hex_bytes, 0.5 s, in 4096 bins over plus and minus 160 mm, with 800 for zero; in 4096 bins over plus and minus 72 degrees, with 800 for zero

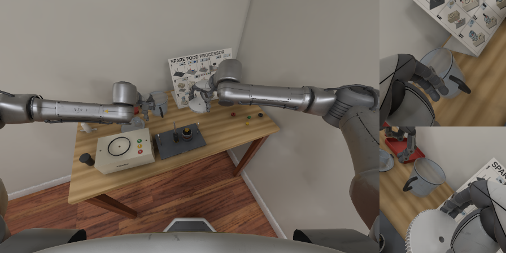R 46 472 506, -1 100 2, -65 -2 76, 93, tips 10 -3 134, 26 106 136, 7 106 135, -11 46 60. L -200 534 505, 0 100 0, -10 0 -100, 58, tips 13 -14 134, 26 -88 136, 7 -88 136, -11 -43 71. Base. Head 0 52. Camera 685, 0 79 62, 100 0 0

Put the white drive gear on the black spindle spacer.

7F68008038037FD7FB3FA80080080080080080080080080080080080080080080080080080071180080080080080080080080080080080080073E2359CE800800
